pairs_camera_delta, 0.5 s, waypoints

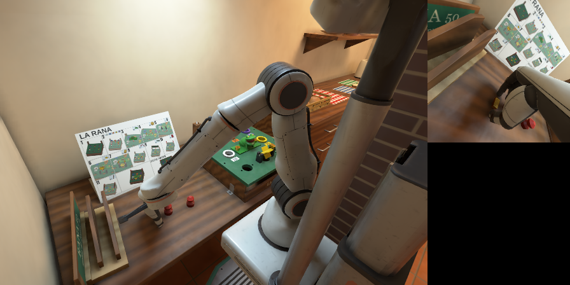R -223 287 819, 6 81 58, -54 -46 70, 27, tips 22 33 176, 22 101 178, 9 62 106, -14 57 94, -30 55 85. Base. Camera 705, 5 -85 -52

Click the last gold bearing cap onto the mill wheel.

position x=+0 y=+0 z=+0 grip=-9 thumb thumb_x=-1 thumb_y=+6 thumb_z=+0 index index_x=-1 index_y=-7 index_z=+0 middle middle_x=+0 middle_y=+0 middle_z=+0 ring ring_x=+0 ring_y=+0 ring_z=-1 little little_x=+0 little_y=+0 little_z=+0 | base forward=+0 left=+0 turn_left=+0.0
